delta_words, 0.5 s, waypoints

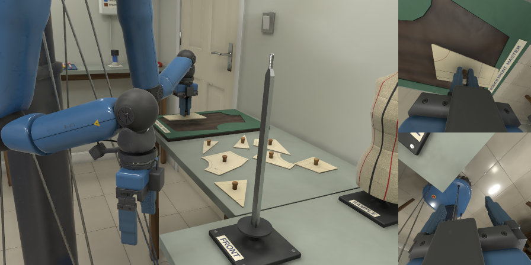R -102 383 576, 0 100 0, -19 0 -98, 94. L -46 394 1415, 0 100 -1, -86 0 -50, 14. Base. Camera 456, 1 32 95, 100 -3 0

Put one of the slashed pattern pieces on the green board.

R right 0 tipaway 0 L left 28 down 12 away 54 cw 5 close 13 B500499500
